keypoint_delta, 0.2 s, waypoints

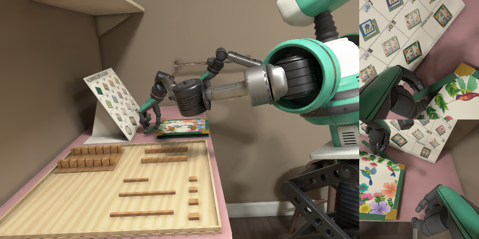R 97 284 1381, 9 99 -11, -89 13 44, 4, tips 16 33 124, 16 60 125, 6 44 75, -10 40 66, -22 39 59. L -139 358 1250, 12 99 -4, 93 -13 -35, 20, tips 15 -30 124, 24 -65 125, 6 -65 125, -10 -41 61, -22 -40 56. Base. Camera 385, -2 26 97, 100 7 0

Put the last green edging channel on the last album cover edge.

R505496484494498491506498493t500500500i500501500m500500500r500500500l500500500 L489500505525491489519501491t500502500i500501500r500500501l500500502 B500500499
